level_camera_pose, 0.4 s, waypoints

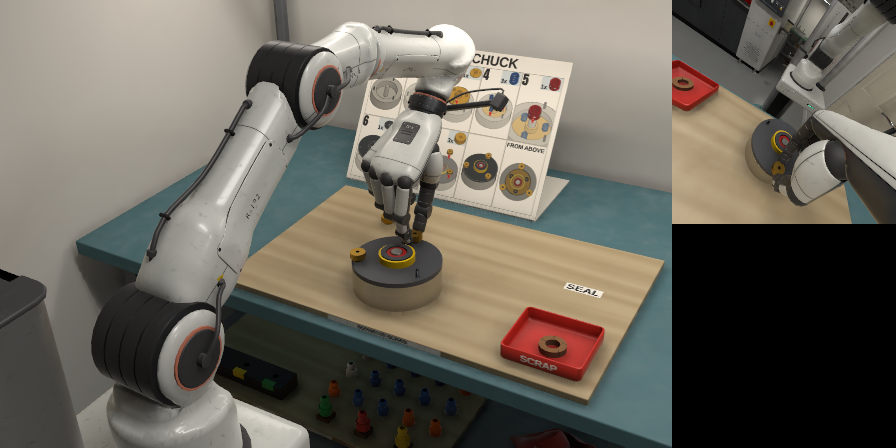R 90 688 1203, 1 100 -1, -62 0 -78, 7, tips 19 47 176, 23 86 178, 9 64 89, -15 60 80, -31 59 72. Base. Camera 776, -3 49 87, 100 6 0
R522672551501600499438500422007t500500500i500500500m500500500r500500500l500500500 B500500500

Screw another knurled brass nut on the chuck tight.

R523672551501600500410500456000t505513496i502486496m500499500r500501499l501500500
